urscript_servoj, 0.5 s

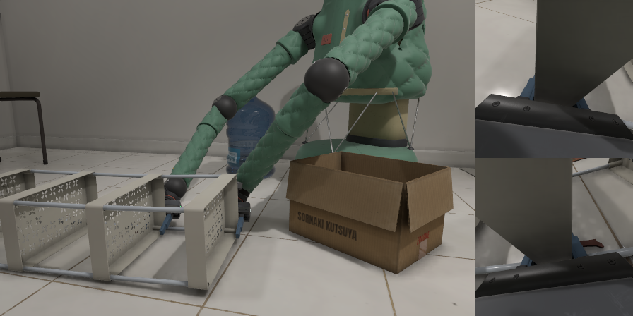R joints 49 16 -88 50 13 10 -133, 938 33 22, 59 69 -42, 76 -65 0, 46. L joints 65 17 -128 78 23 -97 -33, 756 205 34, 57 72 -40, 78 -63 -3, 48. Torso joints 186. Camera 1219 1094 461, -48 -86 -19, -87 49 -1
servoj([0.8617, 0.2787, -1.5320, 0.8655, 0.2214, 0.1784, -2.3293]) # right
rq_move(148) # right
servoj([1.1397, 0.3029, -2.2346, 1.3644, 0.4033, -1.6948, -0.5782]) # left
rq_move(143) # left
set_torso([0.186])

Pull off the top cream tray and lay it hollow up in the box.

servoj([0.9300, 0.2709, -1.6951, 0.8084, 0.2079, 0.3009, -2.2352]) # right
rq_move(172) # right
servoj([1.1497, 0.3189, -2.2181, 1.3664, 0.4312, -1.7655, -0.5763]) # left
rq_move(164) # left
